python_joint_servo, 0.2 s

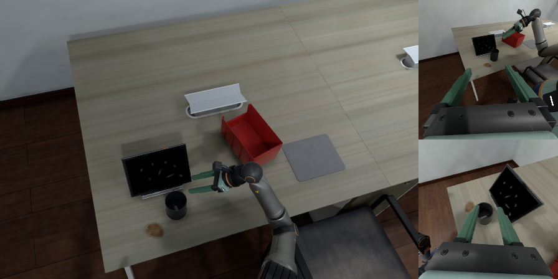R joints -1 46 47 120 -103 94 -12, 408 -431 226, 74 27 -62, 30 -95 -5, 42. L joints 50 40 -15 131 -87 76 8, 373 63 348, 29 -87 -40, -92 -36 12, 80. Torso joints 266. Camera 176 49 1372, 20 -49 -85, -89 -46 6
right.servo_j([-0.017, 0.805, 0.814, 2.099, -1.799, 1.637, -0.214])
right.gripper.move(0.042)
left.servo_j([0.872, 0.704, -0.262, 2.293, -1.515, 1.334, 0.143])
left.gripper.move(0.080)
torso.move(0.266)

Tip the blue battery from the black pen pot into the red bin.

right.servo_j([-0.047, 0.796, 0.748, 1.994, -1.823, 1.583, -0.403])
left.servo_j([0.872, 0.704, -0.261, 2.294, -1.514, 1.333, 0.143])
